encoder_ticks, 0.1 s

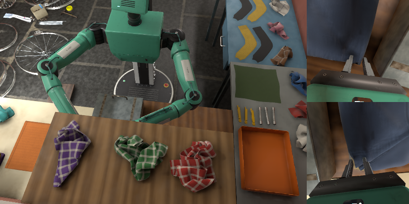R joints 102 26 -113 72 -69 67 -56, 729 -138 70, 6 19 -98, 99 12 8, 30. L joints 83 21 -80 76 79 -91 -28, 700 72 71, 8 -5 -100, -99 -13 -8, 30. Torso joints 492. Base. Camera 1037 246 1277, -46 -7 -88, -13 99 -1
3204,2341,765,2870,1268,2809,1407,30,2989,2282,1143,2916,2947,1016,1727,30,492,0,0,2048

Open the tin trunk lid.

3214,2350,765,2893,1277,2832,1421,30,2989,2288,1151,2939,2966,996,1744,30,492,0,0,2048
